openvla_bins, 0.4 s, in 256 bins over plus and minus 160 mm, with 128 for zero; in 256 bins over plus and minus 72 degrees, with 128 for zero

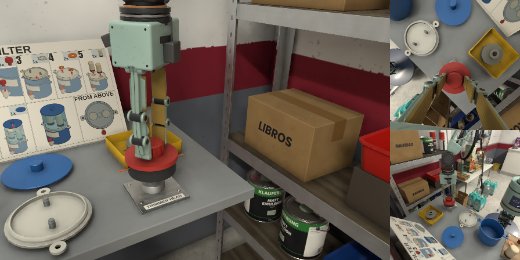R -91 21 663, -1 91 42, 35 -39 85, 60. Camera 423, 1 -91 -42

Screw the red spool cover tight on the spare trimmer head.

128 128 128 129 70 101 87
